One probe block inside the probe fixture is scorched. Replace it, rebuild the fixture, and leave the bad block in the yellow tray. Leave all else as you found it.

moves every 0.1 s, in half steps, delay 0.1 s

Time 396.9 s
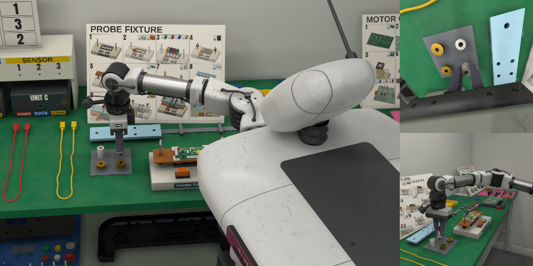C536 R453791626500600499489501599019e538734595

R502500501
R502502501
hold
R500504500
R500504500
R500504500
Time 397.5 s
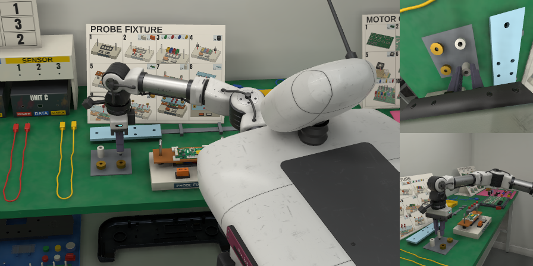C536 R454791626500600499489501599019e538734595

R502504501
R502506501
R500506500
R500506500
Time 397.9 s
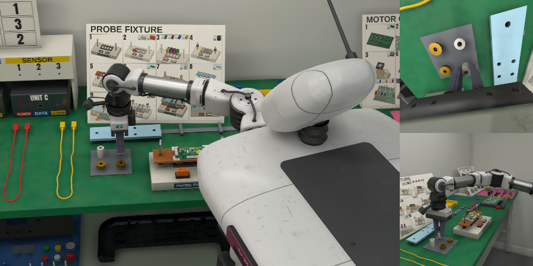C536 R454792626500600499489501599019e539734595

R500508500
R500506500
R500506500
R500506500
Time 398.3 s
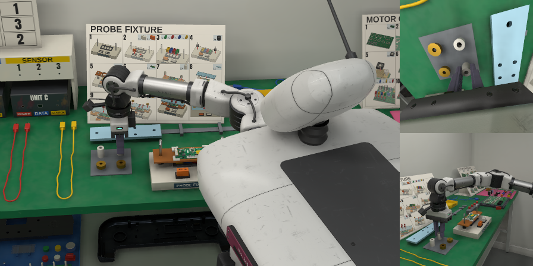C536 R454793626500600499489501599019e539735595

R500506500
R500504500
hold
hold
R498502499500500500514
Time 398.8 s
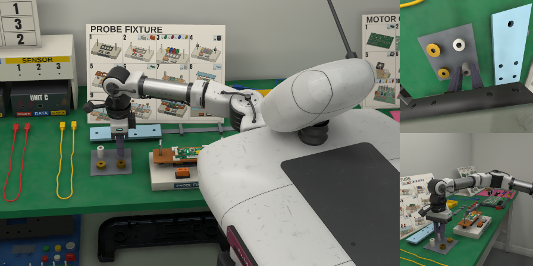C536 R454794626500600499489501599019e539736595

R498502499500500500513
hold
R500502500
hold
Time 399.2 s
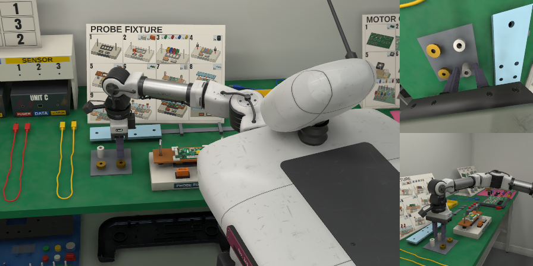C536 R454795626500600499489501599032e538736595

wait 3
R500494500
R500486500
R500478500
R501472498
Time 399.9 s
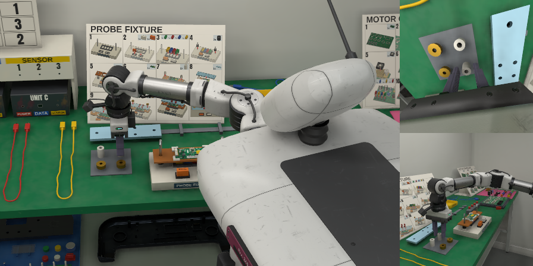C536 R454793626500600499489501599032e539735595

R500464500
R502454501
R505444499
R514434497500500500538
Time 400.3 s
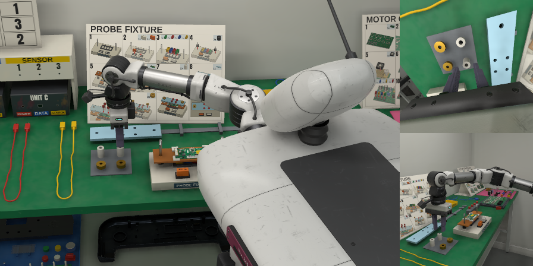C536 R454784626500600499489500599032e538732594

R530430493
R546432490
R563448485
R574466479
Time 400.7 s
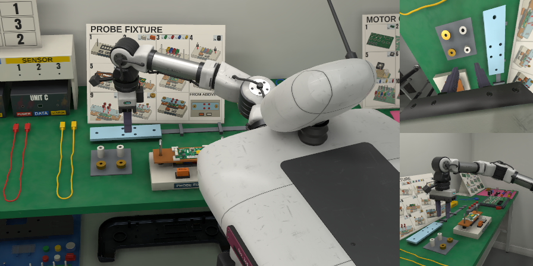C536 R461770624499600500489500599043e544724592

R580486476
R583498476
R583502476
R583502476
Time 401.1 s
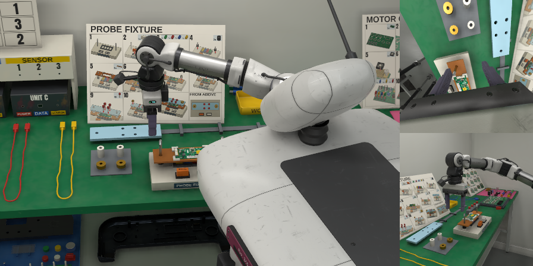C536 R479767620499600500489500599070e561720591

R583502476
R583504478
R575516480
R564528483
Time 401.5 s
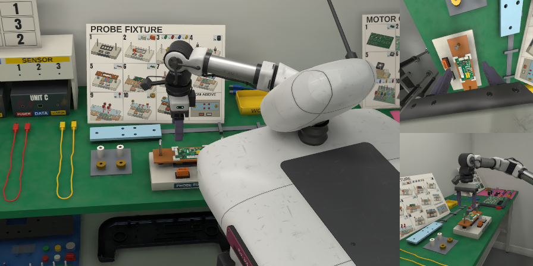C536 R496768615499600500489500599070e580720586

R540542489
R516548496
R503542499
R500532500
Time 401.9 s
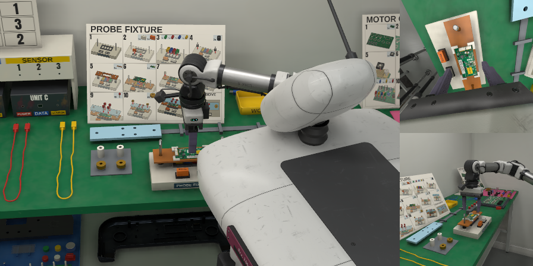C536 R504776613499600499489500599070e589724583

R500522500
R501514498
R501508498
hold
